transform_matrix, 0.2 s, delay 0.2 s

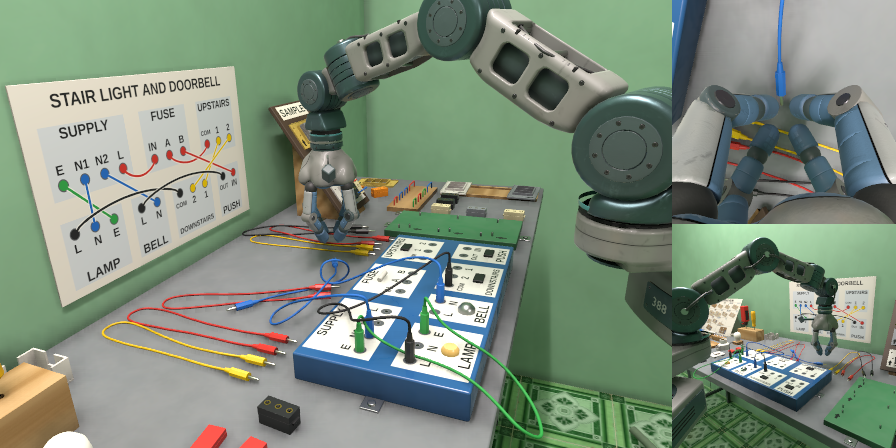R 510 -440 67, 0 1 -100, 60 -80 0, 20, tips 0 -20 157, 20 0 158, 0 20 157, -20 0 157. Base. Camera 651 449 396, -16 -93 -33, -98 18 -5
matrix: 0.803 0.596 0.002 0.510 0.596 -0.803 0.006 -0.440 0.005 -0.004 -1.000 0.067; gripper: 0.020; thumb: 0.000 -0.020 0.157; index: 0.020 0.000 0.158; middle: 0.000 0.020 0.157; ring: -0.020 0.000 0.157
base: 0.000 0.000 0.000

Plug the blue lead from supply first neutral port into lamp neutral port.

matrix: 0.767 0.642 -0.013 0.510 0.631 -0.757 -0.168 -0.429 -0.118 0.121 -0.986 0.042; thumb: 0.000 -0.020 0.158; middle: 0.000 0.019 0.158; ring: -0.020 0.000 0.158
